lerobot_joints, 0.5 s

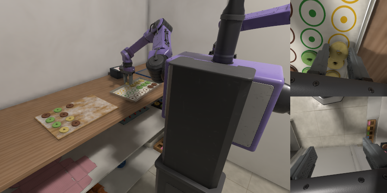R joints 144 8 69 100 116 90 -132, 355 55 267, 0 0 -100, 0 100 0, 94. L joints 123 20 -59 89 67 -64 -69, 339 653 51, 0 0 -100, -1 100 0, 38. Torso joints 691. Base. Camera -547 -98 534, 74 50 -46, 57 -82 2
{"right_j1.pos": 144.0, "right_j2.pos": 7.7, "right_j3.pos": 68.9, "right_j4.pos": 100.0, "right_j5.pos": 116.1, "right_j6.pos": 90.1, "right_j7.pos": -132.1, "right_grip.pos": 100, "left_j1.pos": 123.4, "left_j2.pos": 20.5, "left_j3.pos": -59.0, "left_j4.pos": 88.6, "left_j5.pos": 66.7, "left_j6.pos": -63.6, "left_j7.pos": -68.7, "left_grip.pos": 40, "t1.pos": 691.3, "forward.pos": 0.0, "left.pos": 0.0, "turn_left.pos": 0.0}

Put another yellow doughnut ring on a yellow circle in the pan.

{"right_j1.pos": 144.0, "right_j2.pos": 7.7, "right_j3.pos": 68.9, "right_j4.pos": 100.1, "right_j5.pos": 116.1, "right_j6.pos": 90.1, "right_j7.pos": -132.1, "right_grip.pos": 100, "left_j1.pos": 119.5, "left_j2.pos": 22.6, "left_j3.pos": -56.3, "left_j4.pos": 87.2, "left_j5.pos": 68.3, "left_j6.pos": -60.6, "left_j7.pos": -70.7, "left_grip.pos": 56, "t1.pos": 691.3, "forward.pos": -0.1, "left.pos": 0.0, "turn_left.pos": 0.0}
